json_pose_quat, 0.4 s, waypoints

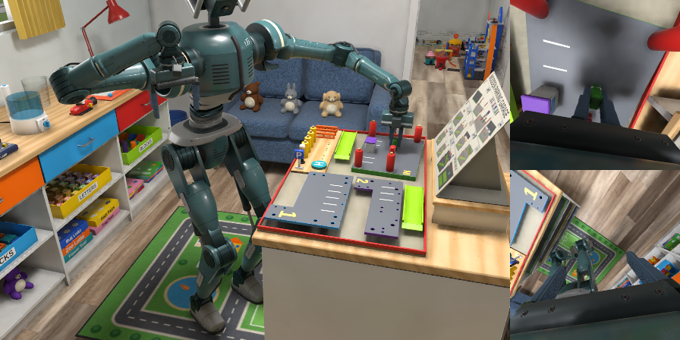R 239 -313 347, 0 -1 -100, -19 -98 1, 110. L 467 481 55, 1 0 -100, 90 43 1, 18. Base. Camera 1329 -993 800, -67 59 -46, 68 74 -3
{"right": {"position": [0.239, -0.313, 0.347], "rotation": [0.003, 0.995, -0.097, -0.002], "gripper": 0.110}, "left": {"position": [0.467, 0.481, 0.055], "rotation": [0.005, 0.533, 0.846, 0.003], "gripper": 0.018}, "base": [0.000, 0.000, 0.000]}

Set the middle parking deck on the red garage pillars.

{"right": {"position": [0.239, -0.312, 0.347]}, "left": {"position": [0.467, 0.481, 0.085], "rotation": [0.003, 0.537, 0.844, 0.001], "gripper": 0.031}}
